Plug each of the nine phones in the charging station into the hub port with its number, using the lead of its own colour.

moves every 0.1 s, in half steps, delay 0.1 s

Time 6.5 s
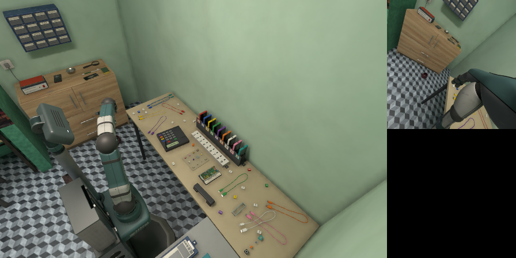C546 R366744514501600500470500595096t515488623i521606624m504606625e404681403

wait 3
Re500494500
hold
Re500488502
Re500484502
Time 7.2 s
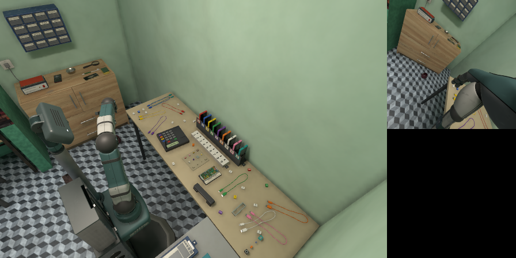C546 R366744514501600500470500595096t515488623i521606624m504606625e403680403

Re498482502
Re498482502
R500502500e498478504
Re498476504
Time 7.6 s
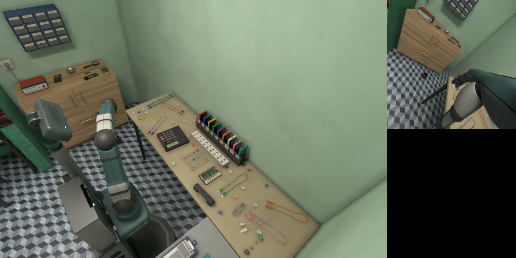C546 R366744514501600500470500595096t515488623i521606624m504606625e403677404

Re498474504
Re499474506
Re499472506
Re497470508
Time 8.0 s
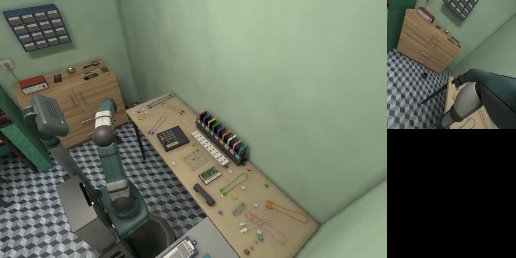C546 R366744514501600500470500595096t515488623i521606624m504606625e403671405

Re497468508
Re497468508
Re497468510
Re497466510
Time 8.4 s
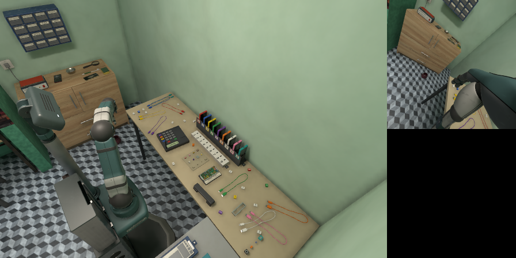C546 R366744514501600500470500595096t515488623i521606624m504606625e402662407

Re495466513
Re495466513
Re495468513
Re495470513
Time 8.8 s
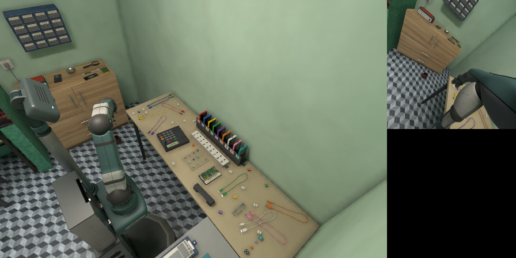C546 R366744514501600500470500595096t515488623i521606624m504606625e402657410

Re495470513
Re495470515
Re495470515
Re495470515
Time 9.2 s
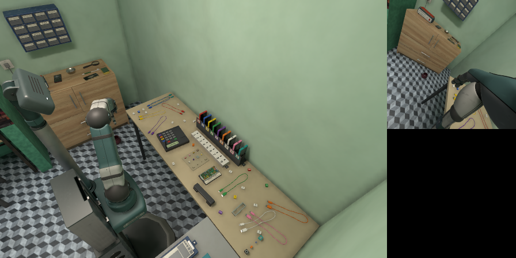C546 R366744514501600500470500595096t515488623i521606624m504606625e401650413

Re496472517
Re496472517
Re496472517
Re494472517
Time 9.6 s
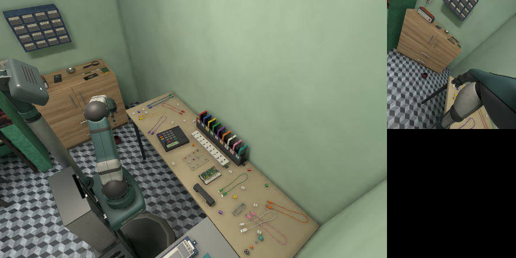C546 R366744514501600500470500595096t515488623i521606624m504606625e399643417

Re494472517
Re494474519
Re494474517
Re494476517
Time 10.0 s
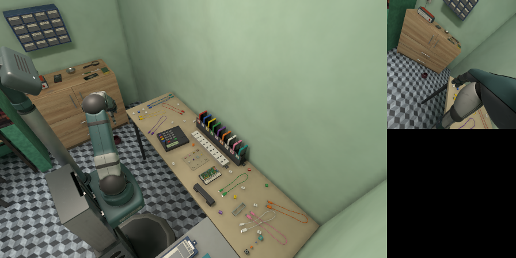C546 R366744514501600500470500595096t515488623i521606624m504606625e398638420

Re494476517
Re494478519
Re494478517
Re494478517
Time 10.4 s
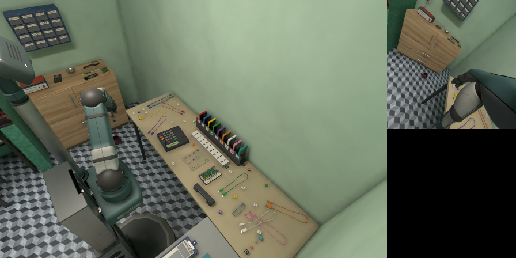C546 R366744514501600500470500595096t515488623i521606624m504606625e397633424

Re496480517
R500498500e495482515
Re497486512
Re497488510
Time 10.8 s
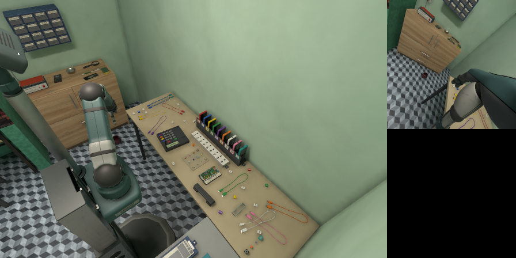C546 R365744514501600500470500595096t515488623i521606624m504606625e396629428

Re497490508
Re499490508
hold
R502498498e498492504
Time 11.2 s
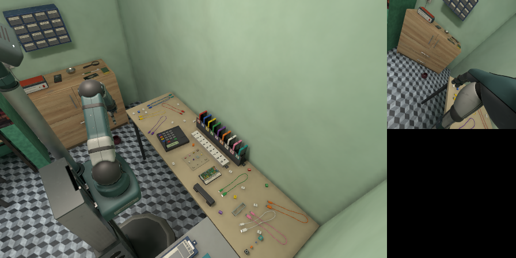C546 R365744514500600500470500595096t515488623i521606624m504606625e395627430

Re498492504
hold
hold
hold
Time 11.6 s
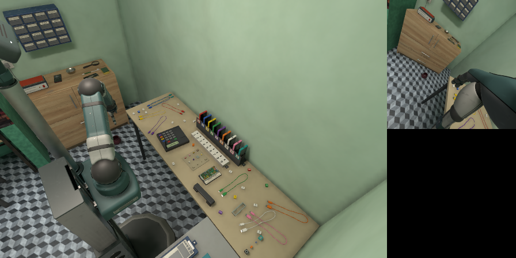C546 R366744514501600500470500595096t515488623i521606624m504606625e395626431

hold
R500498500
Ri498500500m500487500
Ri496500500m500461491
Ri495500500m501444468
Rm502453454
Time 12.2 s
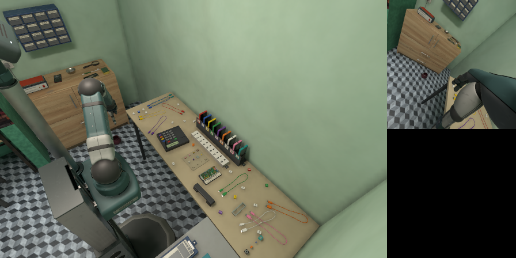C546 R366744514501600500470500595089t515488623i518605624m504579621e395626431

Ri498500500m502477460
hold
Rm500499492
hold
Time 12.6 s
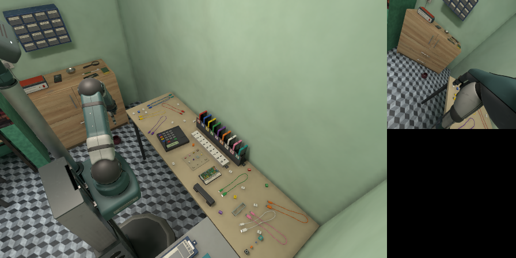C546 R366744514501600500470500595072t515488623i516605624m506544576e395626431

R512500497500502500500t500509501i499491501
R537504486500506502500t500512501i499489501
R564508477502512502500t500513501i500487501
R587512469502516502500t500511497i500487491
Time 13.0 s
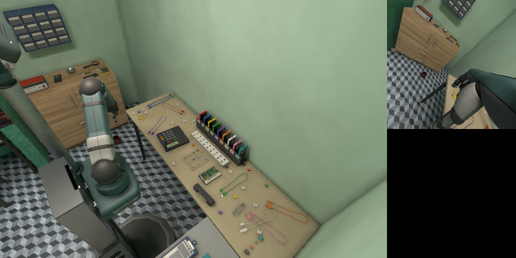C546 R371744512500600500473500596057t515497624i515595625m506544574e396625431

R599512465502520502500t500511490i500487486
R601514465502522502500t501513483i501489484
R603514465502522502500i501490490
R605514465502522502500t501511491i502490496
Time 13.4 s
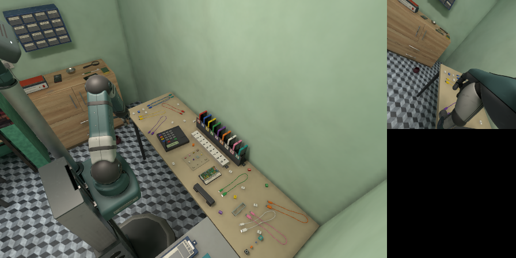C546 R391747504498600503488497599033t517513612i516579610m506544574e405621429

R605512465502524502500t500511497i501491499
R605512465502524502500t500506498i501497498
R605514465502524502500t500499499i500498499
R605514465504524502500t500500499i500499500
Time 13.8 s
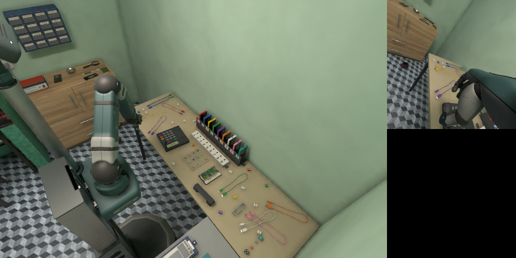C546 R416751495497600506508495600019t517522606i517570607m506544574e417619428

R605514463504526502500t500501500
R604516461502526502500
R604516461502526500500t500505499i501494498m500500499
R603516461504526500500t500502500i500499500m501500500
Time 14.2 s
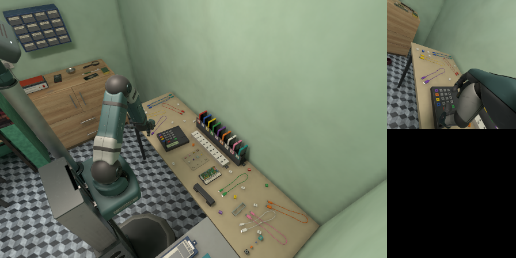C546 R435754488497600508526493596018t517523606i517569608m506544574e426620428

R602516457504528502500i500501500
R604516457504530502500m500500501
R604518455504528500500
R602518455504528500500
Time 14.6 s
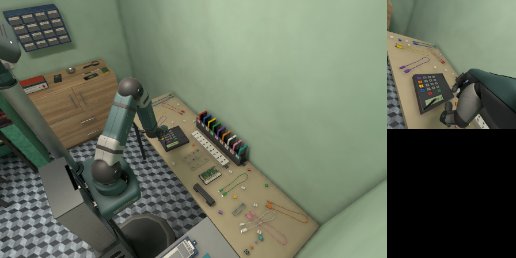C546 R456757479498599512546490588016t517525606i517568607m506543574e438622427

R598516458504528500500
R594514460506526499500
R583514463504522500500
R562510473502516500500
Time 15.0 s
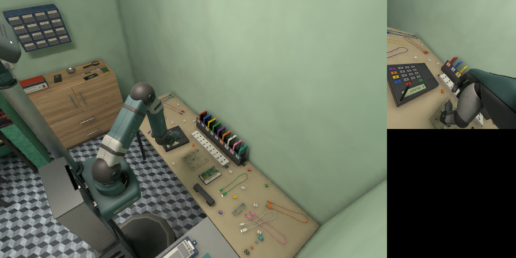C546 R476761471500599516562487577016t517525606i517569607m506543574e450626424

R540506482502510500500
R523504490
R512502495500502498500
hold
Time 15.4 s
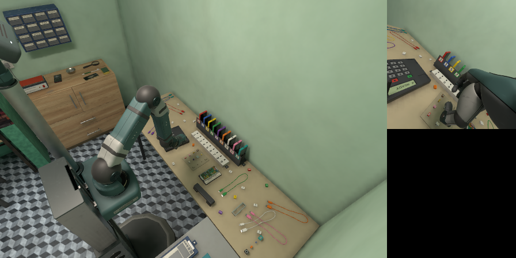C546 R483762468502599517567486573016t517525606i517569607m506543574e456628422

hold
hold
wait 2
R476498497500496500500
R451498495500492500500
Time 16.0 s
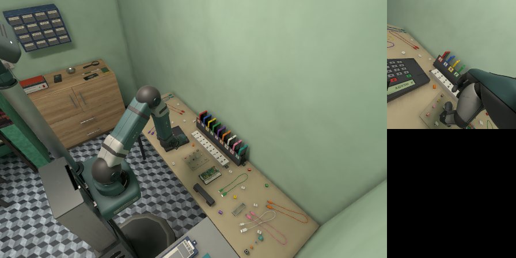C546 R483762467502599517567486573016t517525606i517569607m506543574e456628422

R429500493500488500500
R417502495500484500500
R419500494500484500500
R429500493500484500500
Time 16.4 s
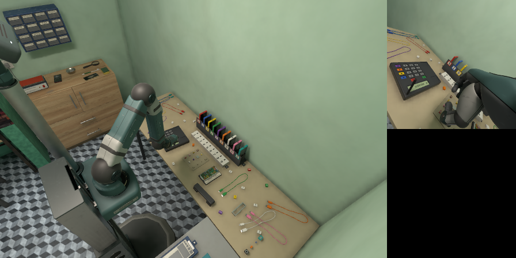C546 R466762466500598517558486580016t517525606i517569607m506543574e449626426

R443500496500488500500
R458500498500492502500
R476500499
R490500499500498500500
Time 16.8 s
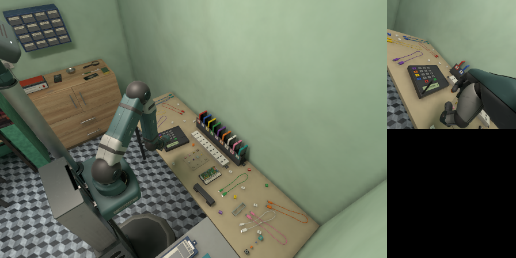C546 R457762465499598517553486584016t517525606i517569607m506543574e445626428

R498500500
hold
hold
B502500504
B506500512
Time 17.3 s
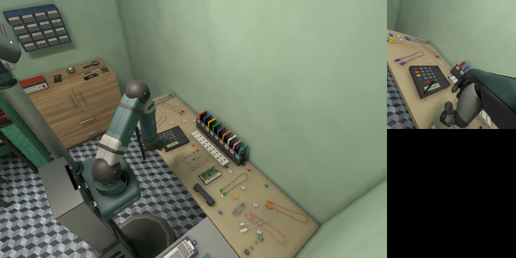C546 R456762465499598517552486584016t517525606i517569607m506543574e444626428

B511500521
B515500529
R500500502 B519501537
B522501545
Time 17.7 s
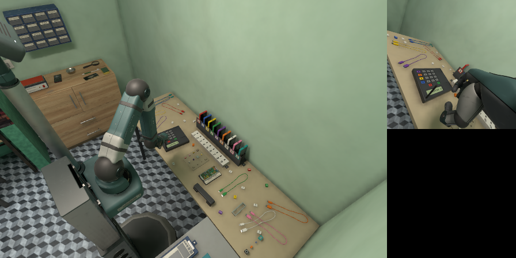C546 R453762471498598517548486587016t517525606i517569607m506543574e443626433

B526501551
B529502557
B533502563
R498500500 B535502567
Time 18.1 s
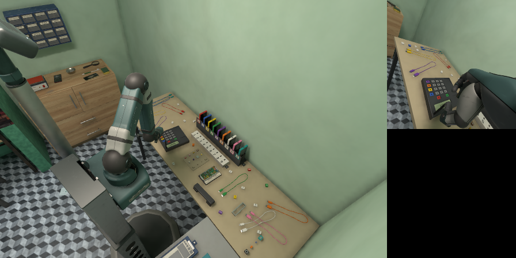C546 R443762484495598517534486593016t517525606i517569607m506543574e439626446

B537502571
R498500500 B539503576
B541503580
B541503580
